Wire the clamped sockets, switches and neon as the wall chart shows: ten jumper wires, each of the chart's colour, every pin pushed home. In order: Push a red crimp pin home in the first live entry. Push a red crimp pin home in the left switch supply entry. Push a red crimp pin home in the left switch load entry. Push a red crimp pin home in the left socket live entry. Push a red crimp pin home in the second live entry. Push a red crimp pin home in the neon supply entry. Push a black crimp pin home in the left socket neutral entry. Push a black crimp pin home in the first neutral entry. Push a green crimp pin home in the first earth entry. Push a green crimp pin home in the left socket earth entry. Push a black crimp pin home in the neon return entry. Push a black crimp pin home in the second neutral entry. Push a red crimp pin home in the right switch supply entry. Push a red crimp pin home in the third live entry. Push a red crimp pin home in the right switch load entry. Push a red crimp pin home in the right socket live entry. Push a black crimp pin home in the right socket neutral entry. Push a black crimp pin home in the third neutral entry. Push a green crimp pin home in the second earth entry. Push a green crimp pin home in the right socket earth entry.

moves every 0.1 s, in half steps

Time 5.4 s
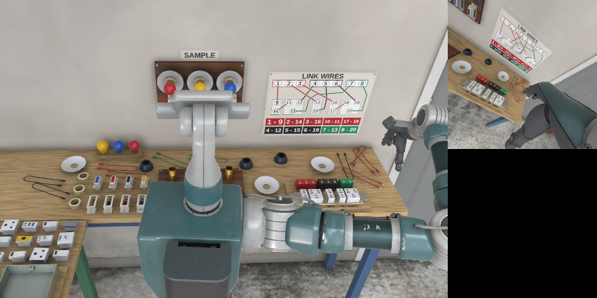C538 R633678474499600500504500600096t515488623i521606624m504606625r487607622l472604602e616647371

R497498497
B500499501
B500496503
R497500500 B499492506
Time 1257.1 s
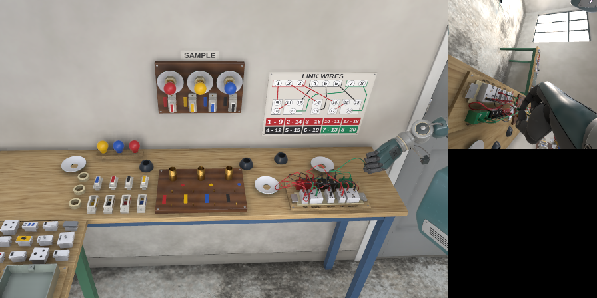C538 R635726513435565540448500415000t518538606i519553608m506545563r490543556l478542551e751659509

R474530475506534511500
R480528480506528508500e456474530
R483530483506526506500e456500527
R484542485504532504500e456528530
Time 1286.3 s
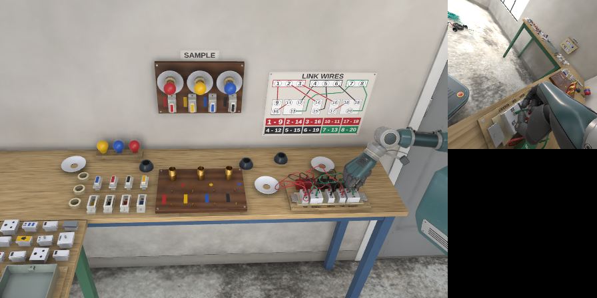C538 R629746506495600498416495446001t517535606i518559608m506544574r490540566l479539559e731699513

R500500497
hold
Rm499500500
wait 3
R499500496
R499502496m500499501
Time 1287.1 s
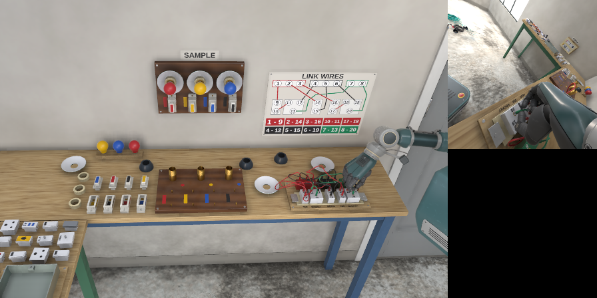C538 R630746506495600497416495446001t517535606i518559608m506544574r490540566l479539559e731699513

hold
hold
hold
R499502499t500504500i500496500m500501500
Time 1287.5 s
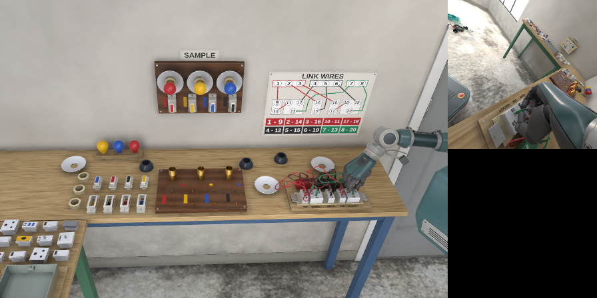C538 R629747506495600497416494446001t517535606i518558608m506543575r490540566l479539559e731699513

R500504500i500495500
Rt500504500i501495500
R500502497i501495499
Rt500502500i501495499
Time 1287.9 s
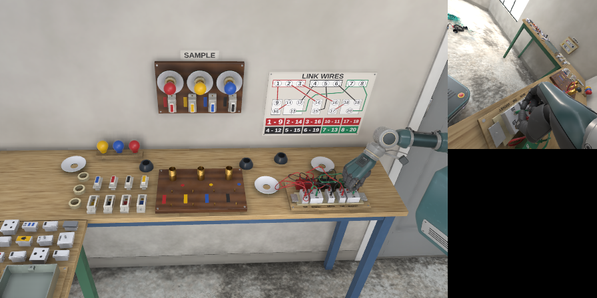C538 R629747506495600497416494446000t517539606i519553608m506543574r490540566l479539559e731699513

R500502497t500503500i500495499
R500504497t500504500
R500508497t501504497i501495497m500500499
R500518497t502515490i503485489m500500497r500500498l500501498
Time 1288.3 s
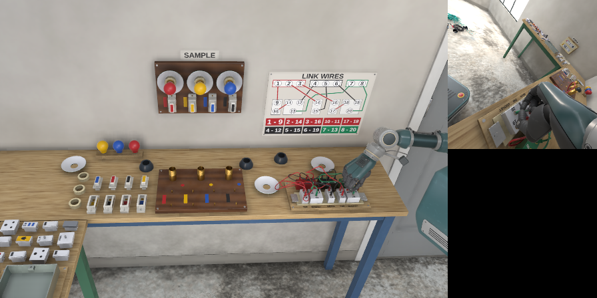C538 R629748506495600497416494446000t517539607i519553608m506543574r490540566l479539559e731699512

R500526497t504524482i506478481r500500497l501500497
R500534497t505527479i506476479m500500497r500500497l501500497
R501538499t504526480m500500497r500500497l501501498
R503532500t504525481i506476481m500500497r500500497l501500498
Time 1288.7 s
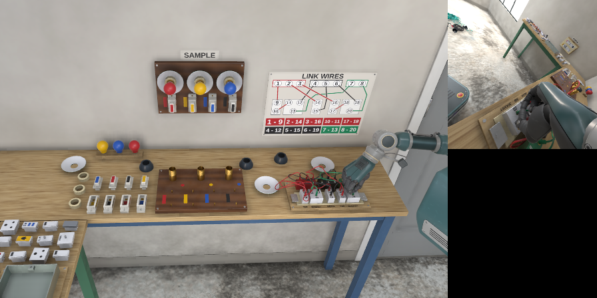C538 R629750506495600497416494446000t518541604i519552606m506544570r490540562l479540556e731700512

Rt504525482m500500497r500500497l500500498
Rt504525483i506476483m500500497r500500497l500500498
Rm500500497l500500498
Rm500500497r500501497l500501498
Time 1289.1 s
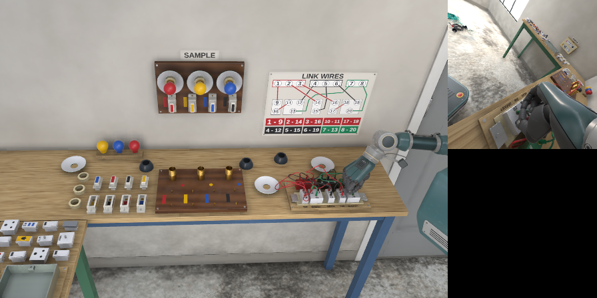C538 R629750506494600497416494446000t518541604i519553605m506544566r490540559l479540554e731700512

Rm500500497l500501498
Rm500501498
Rr499501499l500501499
R501532499m500501499
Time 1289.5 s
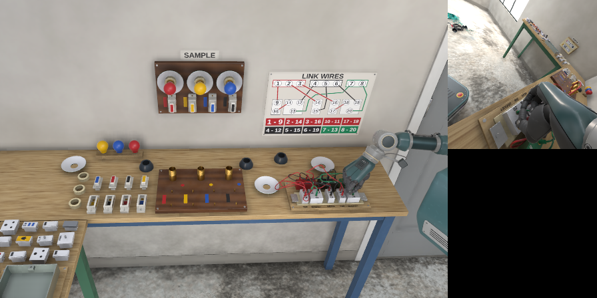C538 R629750506494600497416494446000t518541604i519553605m506545563r490541557l478541551e731700512

Rr500501499l500501499
Rr500502499
hold
hold
R503516500
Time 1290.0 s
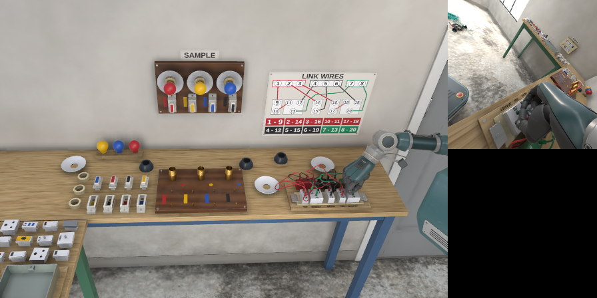C538 R629750506494600497416494446000t518541604i519553605m506545562r490543556l478542551e730701512

R503502500
R501496499t504525482i506476482
R501494499
R501494499t504525479i506475479
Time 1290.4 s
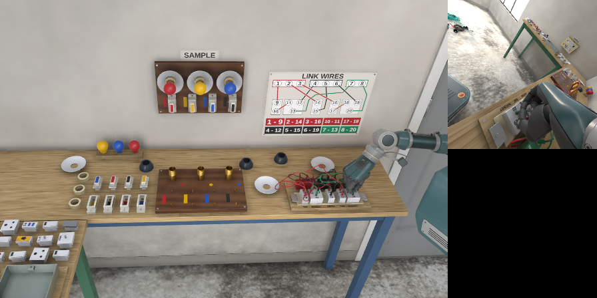C538 R629749506496600497416494446000t518541606i519552607m506545562r490543556l478542551e731700512

hold
Rt504523482i506478482
Rt503519486i504481486m500501498r500501498l500501499
Rt502515490i503484489
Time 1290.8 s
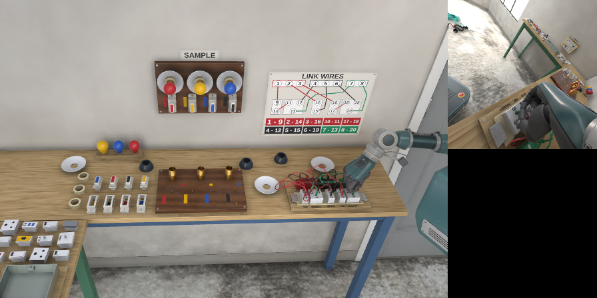C538 R629749506496600497416495446000t518541606i519552608m506545562r490543556l478542551e731700512

Rt502513491i503486491m500500499
Rt502513491m500500501r499500500l500499500
Rr500500501
Rm500500501l501499501
Rr500500501
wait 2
Rt502512492i503488492m500499502r500499501l500500501
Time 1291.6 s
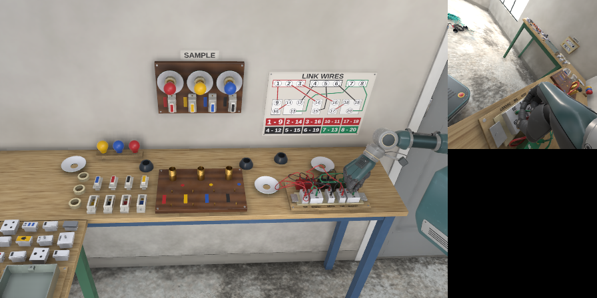C538 R629749506495600497416495446000t518540607i519552608m506546562r490544556l478542551e731700512

Rt501504496i501496496m500499505r500498504
Rt500496499i499505499m500500506r500498507l501498505
Rt500493500i499509500m500499506r500498508l501497508
Rt500492500i499509500
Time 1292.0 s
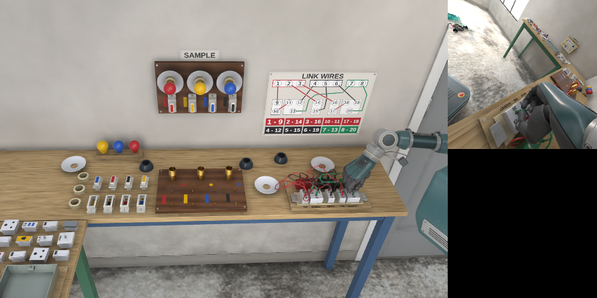C538 R630749506495600497416495446001t518535606i518559608m506544569r490541564l479539557e731700512

R499498499t500495501m500500502r500499503
Ri500501500m500500502
Rm500500502r500500501
R499492496501500501500t500501500m500500502
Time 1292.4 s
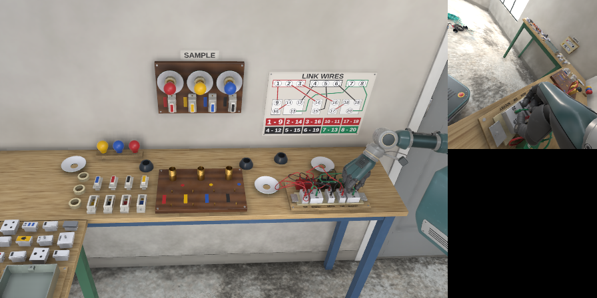C538 R629748506495600497416494446005t518532607i518562608m506544571r490540566l479539559e731700512

R499480496504500501500m500500502
R496464493511500506500m500500502
R493454487521498513500m500500502
R490450482530496518500
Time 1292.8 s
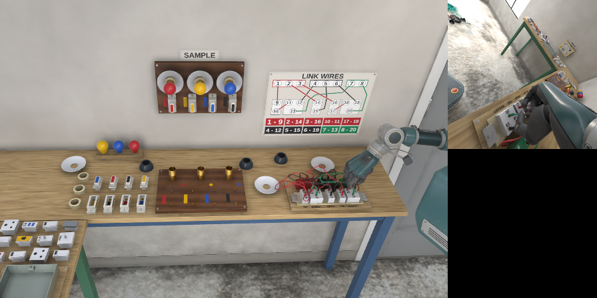C538 R628741505489599508417495445004t518533606i518561608m506543574r490540566l479539559e733697512

R487452479540496522500
R484458479543494525500
R484464479544494527500
R484470479543494528500
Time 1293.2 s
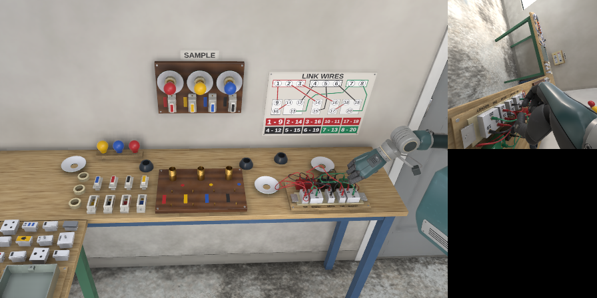C538 R625732502470588536420498441004t518533606i518561608m506544574r490540566l479539559e737696511

R486474477543494528500
R486476480540494528500
R487480482536494524500
R489486486528494520500
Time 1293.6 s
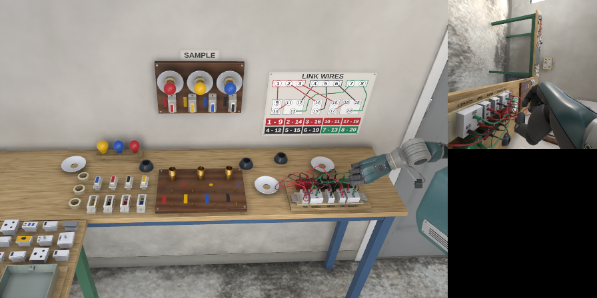C538 R621726500454569556423500437004t518533606i518561608m506544574r490540566l479539559e740700507

R491490489520496514500
R496494493511498508500
hold
hold
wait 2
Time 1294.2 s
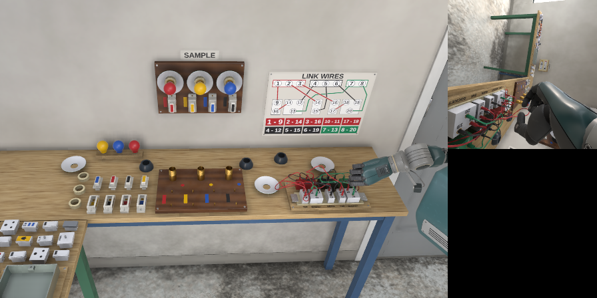C538 R621725499449562560423500436004t518533606i518561608m506544574r490540566l479539559e741702505

hold
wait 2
R503484500500498500500t499493501i499506500
R506468506500496500500t499488501i498511500
R510452510499494499500t498485501i498515500
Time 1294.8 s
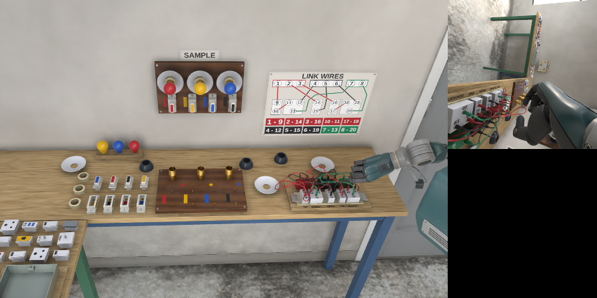C538 R622721500448562559425500434017t517525607i517570608m506544574r490540566l479539559e742699506

R513444513497492497500t497484506i498516506
R513440513499492499500
R513440513499492499500
R511448508499494499500
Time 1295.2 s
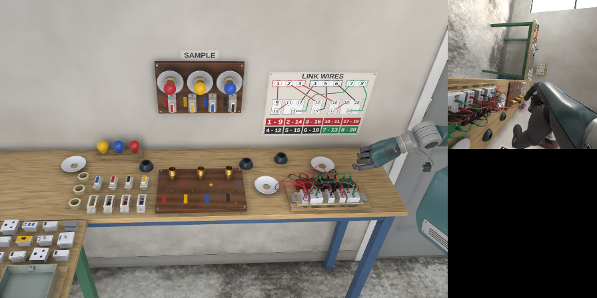C538 R624708504446563555429500430037t514511613i515583614m506544574r490540566l479539559e745687509

R509460508499496499500
R504472504500496497500t501500500
R503478503
R500488500500498500500
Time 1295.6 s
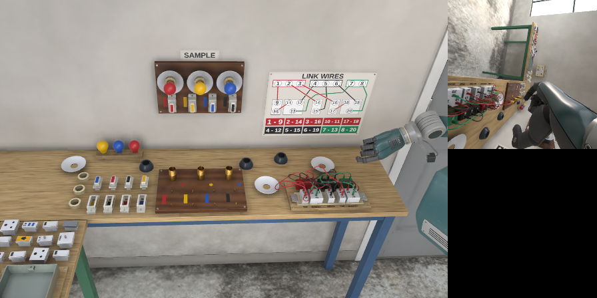C538 R626702505445564554430500428037t515511613i515583614m506544574r490540566l479539559e747682510

hold
hold
hold
hold
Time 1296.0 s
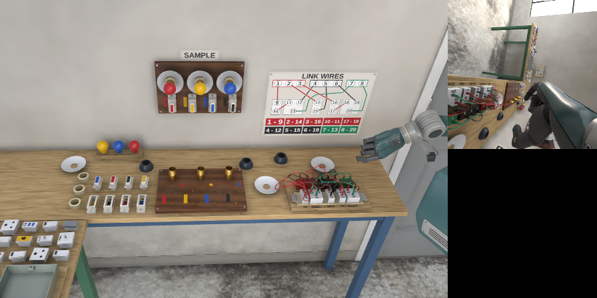C538 R626702505445564553430500428037t515511613i515583614m506544574r490540566l479539559e747682510

hold
hold
hold
hold
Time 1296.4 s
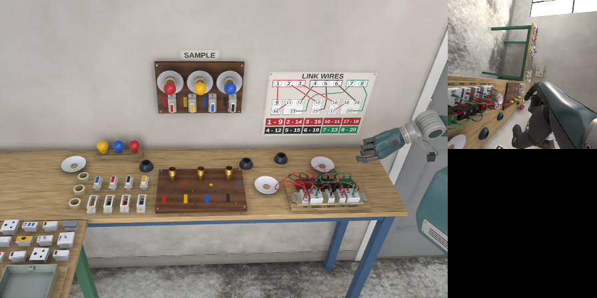C538 R626703505445564553430500428037t515511613i515583614m506544574r490540566l479539559e747682510

R499500496
hold
hold
R499500496
done
